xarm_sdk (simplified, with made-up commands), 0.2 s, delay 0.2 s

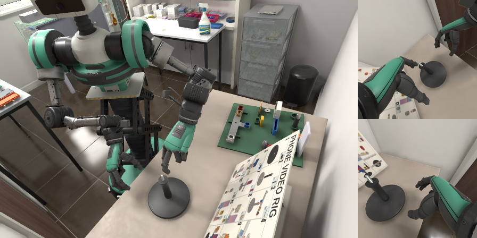R 485 197 82, 21 54 -82, 93 -36 0, 72, tips 15 3 124, 24 90 126, 6 91 125, -10 40 66, -21 39 60. L 469 372 179, -1 -2 -100, -83 56 0, 96, tips 15 12 123, 24 -103 125, 6 -105 125, -10 -40 66, -22 -39 59. Base. Camera 869 474 721, -72 -14 -68, -7 99 -12
right.set_servo_cartesian([485.3, 197.3, 82.5, -179.9, -35.3, 68.7])
right.set_gripper_position(637)
right.move_thumb(14.6, 3.4, 124.3)
right.move_index(23.6, 90.3, 125.5)
right.move_middle(5.9, 90.6, 125.2)
right.move_ring(-9.8, 40.1, 66.1)
right.move_little(-21.4, 39.3, 59.6)
left.set_servo_cartesian([469.0, 372.1, 179.4, -179.8, -1.1, -123.8])
left.set_gripper_position(850)
left.move_thumb(14.9, 11.5, 123.2)
left.move_index(23.6, -103.2, 125.2)
left.move_middle(6.0, -105.3, 125.1)
left.move_ring(-9.6, -40.1, 65.5)
left.move_little(-21.5, -39.4, 59.3)
base.move(0.0, 0.0, 0.0)

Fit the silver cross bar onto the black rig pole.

right.set_servo_cartesian([485.5, 197.3, 82.3, -179.9, -35.2, 68.7])
right.set_gripper_position(640)
right.move_thumb(14.3, 3.7, 124.5)
right.move_index(23.6, 90.5, 125.5)
right.move_middle(5.8, 90.8, 125.2)
right.move_ring(-9.5, 40.2, 65.7)
right.move_little(-20.7, 39.3, 58.8)
left.set_servo_cartesian([417.2, 417.4, 171.4, -180.1, -1.6, -106.1])
left.move_thumb(14.9, 11.7, 123.3)
left.move_index(23.9, -105.5, 124.2)
left.move_middle(5.9, -105.5, 125.1)
left.move_ring(-9.6, -40.1, 65.2)
left.move_little(-21.3, -39.4, 58.7)
base.move(0.1, 0.0, 0.0)
